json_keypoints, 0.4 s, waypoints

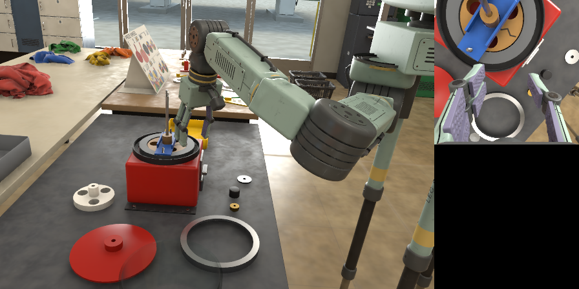R 637 -22 204, 12 -18 -98, -81 -59 1, 58. Base. Camera 568 794 554, 1 -91 -42, -100 -4 6
{"arm": {"points": [622.5, -0.2, 321.3, 668.6, 1.3, 203.9, 605.5, -44.6, 204.4]}, "base": [0.0, 0.0, 0.000]}

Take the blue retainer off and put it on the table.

{"arm": {"points": [691.6, -1.8, 322.5, 732.4, -31.6, 207.0, 655.2, -37.2, 207.1]}, "base": [-0.4, -0.4, 0.000]}
